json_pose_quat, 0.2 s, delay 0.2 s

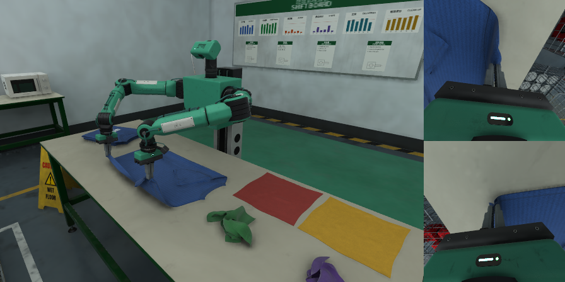R 639 -278 856, 8 1 -100, -100 -5 -8, 4. L 673 232 925, 6 0 -100, 100 5 6, 3. Base. Camera 1148 1065 1459, -67 -64 -37, -70 72 0
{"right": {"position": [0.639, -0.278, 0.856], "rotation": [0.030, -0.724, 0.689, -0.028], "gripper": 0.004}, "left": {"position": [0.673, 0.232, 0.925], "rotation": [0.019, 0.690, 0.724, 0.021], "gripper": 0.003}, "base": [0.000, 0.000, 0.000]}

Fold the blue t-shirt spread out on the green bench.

{"right": {"position": [0.621, -0.279, 0.868], "rotation": [0.055, -0.722, 0.687, -0.054], "gripper": 0.000}, "left": {"position": [0.628, 0.230, 0.962], "rotation": [0.031, 0.689, 0.723, 0.035], "gripper": 0.001}}
